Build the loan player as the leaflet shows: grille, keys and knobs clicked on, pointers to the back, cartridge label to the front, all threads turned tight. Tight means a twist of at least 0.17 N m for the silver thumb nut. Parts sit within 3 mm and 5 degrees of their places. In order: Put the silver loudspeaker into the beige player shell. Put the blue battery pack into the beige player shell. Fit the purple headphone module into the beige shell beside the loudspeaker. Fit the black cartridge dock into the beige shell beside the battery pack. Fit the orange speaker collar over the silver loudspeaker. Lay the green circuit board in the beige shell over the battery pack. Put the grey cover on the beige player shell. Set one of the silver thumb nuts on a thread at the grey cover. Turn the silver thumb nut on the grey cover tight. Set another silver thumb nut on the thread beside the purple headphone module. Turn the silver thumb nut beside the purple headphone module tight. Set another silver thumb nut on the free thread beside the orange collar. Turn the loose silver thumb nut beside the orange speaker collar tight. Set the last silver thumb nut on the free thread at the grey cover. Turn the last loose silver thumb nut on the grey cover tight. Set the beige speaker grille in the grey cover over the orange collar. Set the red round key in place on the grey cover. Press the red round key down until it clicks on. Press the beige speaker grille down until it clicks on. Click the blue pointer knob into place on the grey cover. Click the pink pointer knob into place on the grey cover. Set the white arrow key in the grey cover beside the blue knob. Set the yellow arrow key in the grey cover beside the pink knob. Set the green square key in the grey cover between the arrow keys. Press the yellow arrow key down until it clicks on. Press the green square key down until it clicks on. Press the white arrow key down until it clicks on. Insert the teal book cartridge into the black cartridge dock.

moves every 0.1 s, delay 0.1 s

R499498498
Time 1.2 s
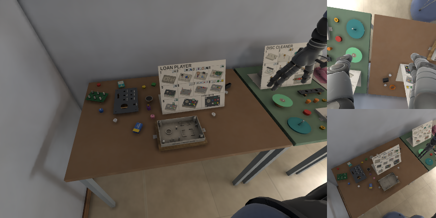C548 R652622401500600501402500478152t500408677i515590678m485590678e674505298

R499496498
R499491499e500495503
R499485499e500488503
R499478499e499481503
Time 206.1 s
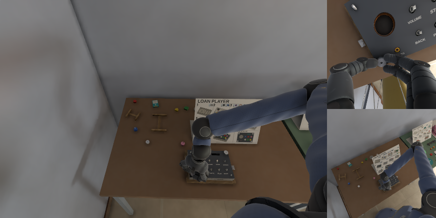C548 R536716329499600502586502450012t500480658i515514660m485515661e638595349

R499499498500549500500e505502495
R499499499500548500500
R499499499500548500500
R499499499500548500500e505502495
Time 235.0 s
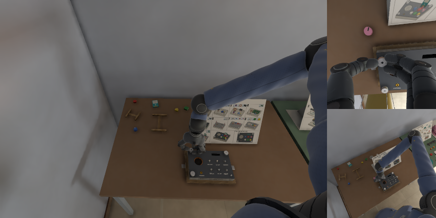C548 R537711360499600501598501483012t500481658i515516661m485515660e629565363

Ri500496497
R500501499e505507496
R500504499e508512494
R499506499e507512495
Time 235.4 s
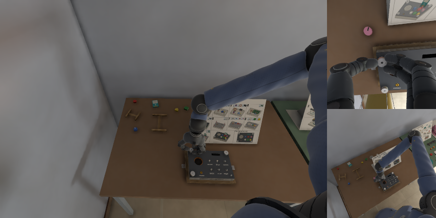C548 R537711360499600501598501482013t500480658i515516660m485515660e629566363

R499505499e507513494
R499504499e506510495
R500503499e504505497
R499503499501500500500e502502499
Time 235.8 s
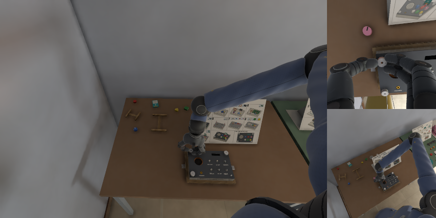C548 R537714360499600501598501482013t500480658i515516660m485515660e631571361

R499502499
hold
hold
hold
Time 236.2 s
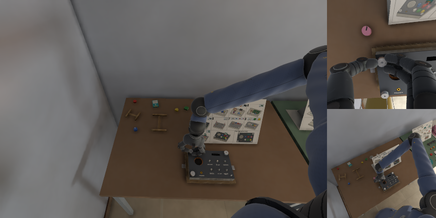C548 R538715360499600502598501482013t500480658i515516660m485515660e631571361

R500499499500499500500t500501500i500498499m500499500
R500498499500498500500t500501500i500499500m500499500
R500498499500497500500t500499500i500502500m500502500
R500498499500495500500t500497500i500503500m500503500
R500499499500480500500t500496500i500505500m500505500
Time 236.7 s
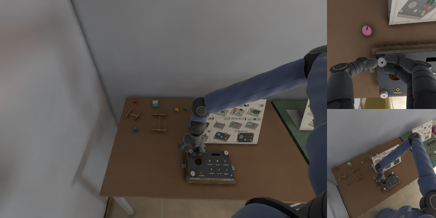C548 R538715360499600502599501485014t500479659i515516660m485515660e631571361

R500499499500465500500t500496500
R499499499500457500500i500503500e498492503
R499498499500455500500i500502500m500502500e500500499
R499498499500455500500t500501500m500502500e506506495
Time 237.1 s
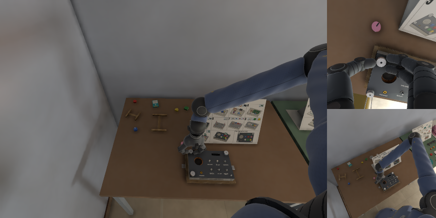C548 R538715360499600502596500528023t500475659i515521660m485520660e630569362

R500499498500456500500m500502500
R499499499501456500500
R499499499501458500500
R499498499500473500500
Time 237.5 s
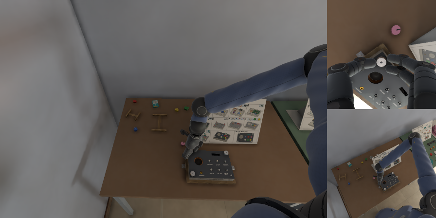C548 R538715360499600502559499581024t500476659i515522660m485522660e630570362

hold
hold
hold
R499499499t500505500i500495500m500495500
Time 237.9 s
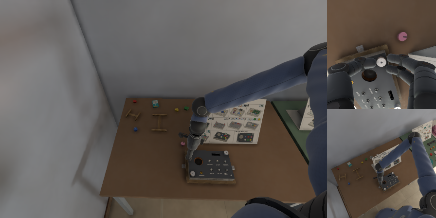C548 R538715360499600502538499592024t500476659i515522660m485522660e630569362

R499500499
R499500498500501500500t500505500i500495500m500495500
R499499499500503500500t500499500i500495500m500495500e499499500
R499499500500508500500t500498500i500495500m500495500
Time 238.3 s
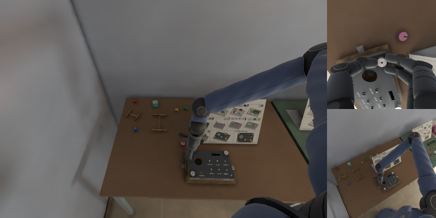C548 R538716360499600502540499592015t500480659i515517660m485517660e630569362

R499499500500516500500i500495500m500495500
R499499499500529500500i500495500m500500499
R499499498500541500500t500505498i500498498m500497498
R499499498500548500500t500512495i500494496m500492496e505508495
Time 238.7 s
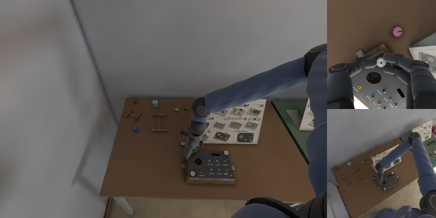C548 R538716360499600502566500575014t500477659i515513661m485515660e631570361

R499499498500549500500t500517491i500489493m500486493
R499499498500549500500t500517491i500487492m500485492
R499499498500548500500t500517490i500485491m500483491
R500499498500548500500e504507495
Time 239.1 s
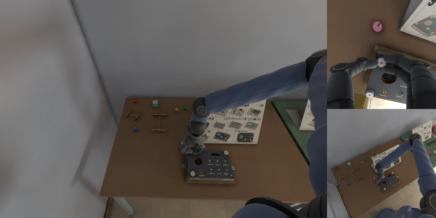C548 R538715360499600502598501522012t500480658i515514661m485516661e633574359

R499499499500549500500
R499499499500549500500
R499499499500549500500
R499499499500548500500e504507495
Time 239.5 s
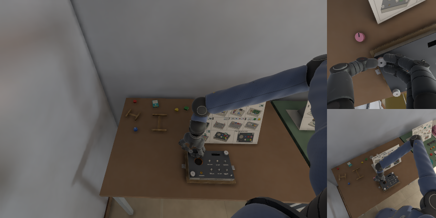C548 R538715360499600502583502445012t500480658i515514661m485515661e634577358

R499499499500548500500
R499499499500548500500
R499499499500549500500e504507495
R499499498500549500500
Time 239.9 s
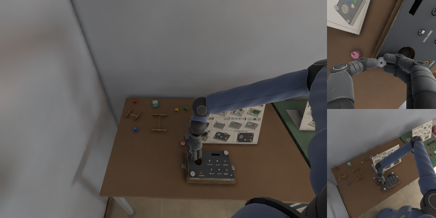C548 R538715360499600501527502404012t500480658i515514661m485515661e636580356

R499499499501548500500
R499499499500548499500e504506496
R499499499500549499500
R499499499500549500500
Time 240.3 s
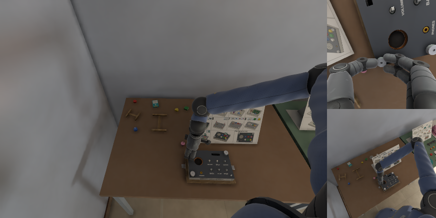C548 R538715360499600501458501409012t500480658i515514661m485515661e637583354

R499499499501549500500e504506495
R499499499500548500500
R499499499500548500500
R499499499500549500500e504506495
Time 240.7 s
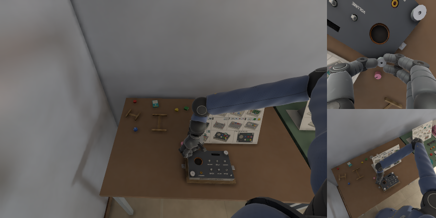C548 R537715360499600502413500451012t500480658i515514661m485515661e638585353

R500499498500549500500
R500499499500548500500
R500499499500548499500e502505497
R500499499500548499500
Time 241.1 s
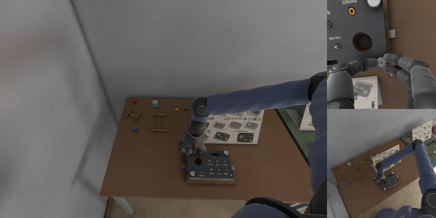C548 R538715360499600502404498529012t500480658i515514661m485515661e639588351

R499499499500549500500
R500499499500549500500e504505495
R500499498500548500500
R500499498500548500500
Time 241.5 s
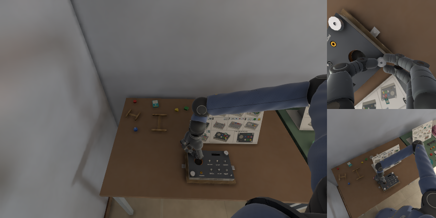C548 R538716360499600502440498580012t500480658i515514661m485515661e640591350

R500499498500548500500t500516491m500483490e503504496
R499499499500533500500
R499499499500514500500
Ri500486491
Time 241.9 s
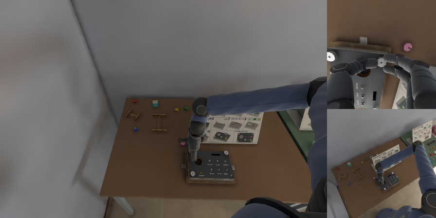C548 R538716360499600502498498600012t500480658i515513661m485515661e640592349

Rt500512494i500488493m500486492
Rt500510496i500491495m500488494
R500499499500497500500t500504498i500496498m500495498
R499499499500493500500t500499500i500501500m500501500
R499499499500479500500t500498500i500502500m500502500
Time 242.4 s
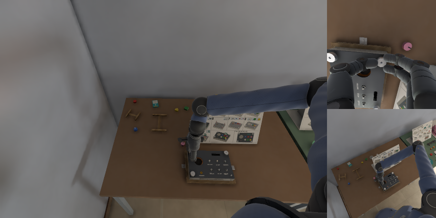C548 R538716360499600502500498600012t500480659i515514661m485515661e640593349

R499499499500462500500t500497500i500503500m500504500
R499499499500453500500t500496500i500504500m500505500e501493502
R499498500500451500500t500496500i500507500m500505500
R499498500500452500500t500499500i500505499m500503499
